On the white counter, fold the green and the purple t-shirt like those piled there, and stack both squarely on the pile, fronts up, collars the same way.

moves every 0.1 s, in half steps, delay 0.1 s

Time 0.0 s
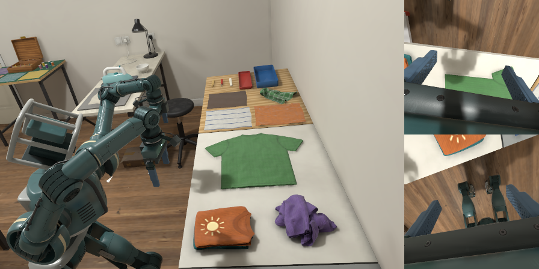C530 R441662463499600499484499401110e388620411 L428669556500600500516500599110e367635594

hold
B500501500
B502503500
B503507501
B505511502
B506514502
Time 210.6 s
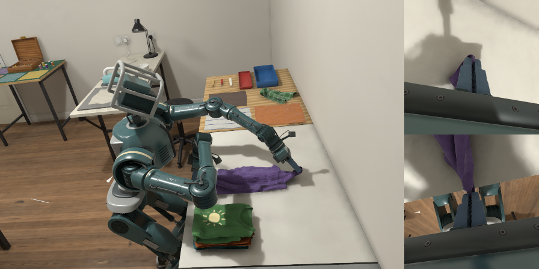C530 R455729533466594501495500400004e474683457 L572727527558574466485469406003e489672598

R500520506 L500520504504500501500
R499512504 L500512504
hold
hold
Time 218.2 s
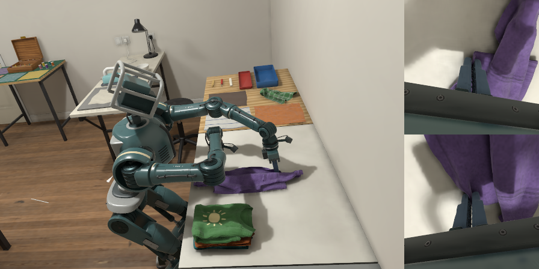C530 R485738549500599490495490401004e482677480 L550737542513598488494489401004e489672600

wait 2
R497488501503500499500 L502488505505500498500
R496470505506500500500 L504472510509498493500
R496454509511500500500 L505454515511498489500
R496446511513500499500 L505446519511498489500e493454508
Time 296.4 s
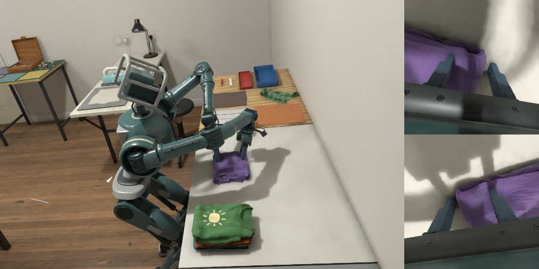C530 R514736579474595485501484401058e484671529 L484736580510598484502516599057e478645655

hold
R501500498500500500496 L499502497500500500495e499492491
R499500497 L499502497e499492491
R500500496500500500493 L500502496501500498496e501498492
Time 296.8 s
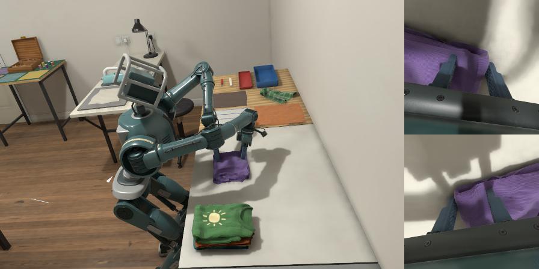C530 R514736579474595485501484401049e484671528 L484736579510598484502516599048e478644653

R500502494 L501502496e501500492
R500502496503500499497 L501500496502500501493e501500492
R501500496 L500500496
R502500494502500501494 L500502496502500501496
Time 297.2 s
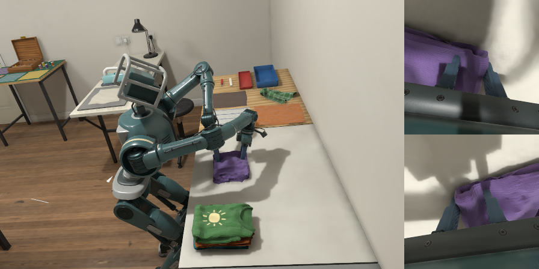C530 R514736578474596486501485401040e484671526 L484736579510598485502515599038e478644652

R500502494e500494496 L500502494
R500502494500500500496 L500502494500500500495
R500502494 L500502494500500500500
R499502493502500501495 L500502494502500501495
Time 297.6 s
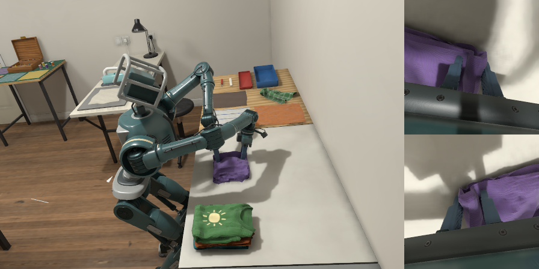C530 R514736577474596486501486401030e484670525 L484736577510598485502515599030e478644651

R500502494 L500502494
R500502494500500500495 L500504494500500500495
R500502494500500500500 L500504494500500500500
R500502494500500500490 L499504493502500501490
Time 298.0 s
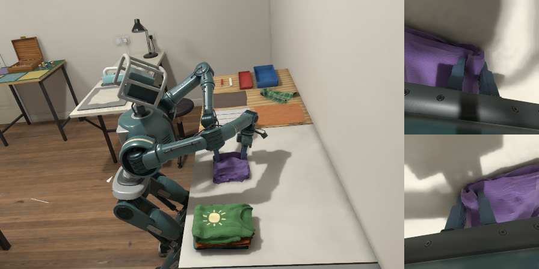C530 R514736576474596486501486401021e484670524 L484735576510598486502514599022e479644649

R501502492500500500490 L499504491502500501490
R501504492500500500493 L499506493500500500492
R500504494500500500493 L500506496500500500493
R500504496500500500495 L499506497500500500494
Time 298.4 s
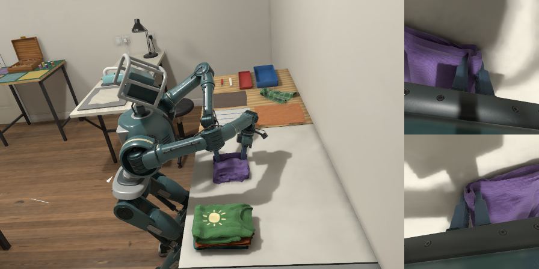C530 R514736575474596487501486401010e484669522 L484735575511598486502514599012e479644648

R501506498500500500495 L500506500500500500494
R501506498500500500495 L500506500499500502494
hold
hold
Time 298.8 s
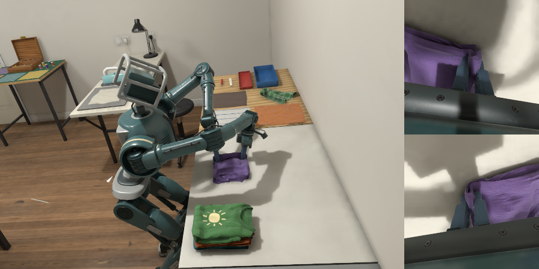C530 R514736574474596487501487401009e484669522 L484735575510598486502514599011e479644648

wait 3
R502494494 L500494496502500501500
R502480490502500501500 L500480489
R500466485 L500466485504500500500
R498456482503500499500 L498456482
